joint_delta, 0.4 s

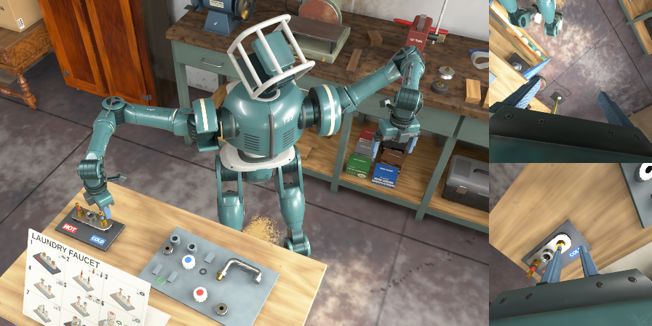R joints 83 115 -80 106 -87 94 -128, 228 -585 128, -1 -1 -100, 87 48 -2, 33. L joints 7 122 20 113 130 -100 30, 310 354 325, 0 0 -100, 0 100 0, 110. Torso joints 375. Base. Camera 1277 -284 1384, -68 12 -72, 17 98 -1

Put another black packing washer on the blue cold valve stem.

R499397498582497494730500 L500499500500500500500500 B500500500
